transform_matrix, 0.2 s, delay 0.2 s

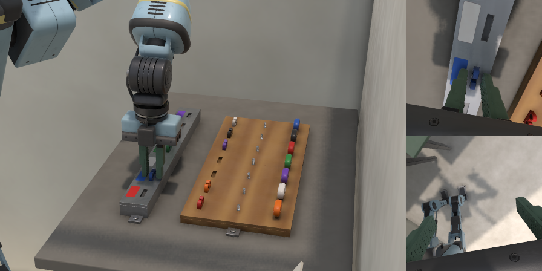R 331 -320 332, 0 0 -100, 0 -100 0, 110. L 390 316 46, 0 0 -100, 83 55 0, 20. Base. Camera 1327 -462 720, -64 63 -44, 70 72 1
right matrix: 1.000 0.000 0.000 0.331 0.000 -1.000 0.000 -0.320 0.000 0.000 -1.000 0.332; gripper: 0.110
left matrix: -0.554 0.832 0.000 0.390 0.832 0.554 -0.004 0.316 -0.004 -0.002 -1.000 0.046; gripper: 0.020
base: 0.000 0.000 0.000

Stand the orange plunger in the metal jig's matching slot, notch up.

left matrix: -0.554 0.832 0.001 0.405 0.832 0.554 -0.005 0.326 -0.005 -0.002 -1.000 0.066
